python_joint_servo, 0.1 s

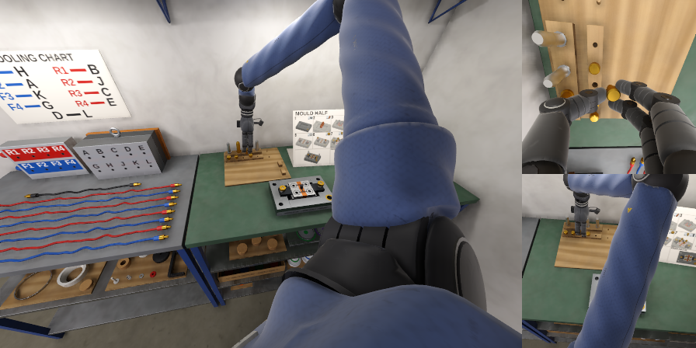R joints -41 136 13 94 -46 35 -17, 762 -568 99, -2 11 -99, -84 54 7, 6, tips 0 -14 175, 15 19 178, -15 10 176. Torso joints 664. Base. Head -44 40. Camera 119 -66 609, 55 -52 -65, -69 -72 0
arm.servo_j([-0.724, 2.367, 0.227, 1.642, -0.798, 0.605, -0.298])
arm.gripper.move(0.006)
arm.move_thumb(0.000, -0.014, 0.175)
arm.move_index(0.015, 0.019, 0.178)
arm.move_middle(-0.015, 0.010, 0.176)
torso.move(0.664)
base.move(0.000, 0.000, 0.000)
head.move(-0.761, 0.699)

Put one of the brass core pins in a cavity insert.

arm.servo_j([-0.623, 2.330, 0.181, 1.756, -0.837, 0.575, -0.290])
arm.gripper.move(0.000)
arm.move_thumb(0.000, 0.009, 0.163)
arm.move_index(0.015, -0.008, 0.166)
arm.move_middle(-0.015, -0.003, 0.171)
head.move(-0.760, 0.699)
